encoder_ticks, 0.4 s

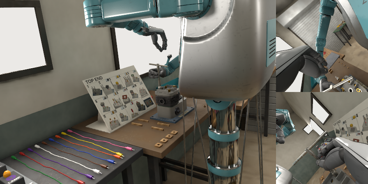R joints 50 36 -85 58 -9 74 145, 375 -104 243, -71 71 0, 71 71 0, 4, tips 15 38 123, 21 56 125, 4 57 125. L joints 91 22 -96 102 126 -36 -47, 334 -95 382, -9 -33 -94, 25 90 -34, 5, tips 15 -37 124, 24 -56 126, 6 -57 125. Torso joints 511. Base. Camera -313 937 498, 61 -75 -26, -79 -60 -10
2617,2456,1076,2711,1945,2892,3695,4,15,38,123,21,56,125,4,57,125,3081,2300,960,3211,3483,1636,1519,5,15,-37,124,24,-56,126,6,-57,125,511,0,0,2048

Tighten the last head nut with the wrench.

2638,2503,1079,2799,1946,2854,3726,0,17,53,117,20,44,120,4,52,123,3081,2300,960,3211,3483,1637,1519,5,15,-38,124,24,-56,126,6,-57,125,511,0,0,2048
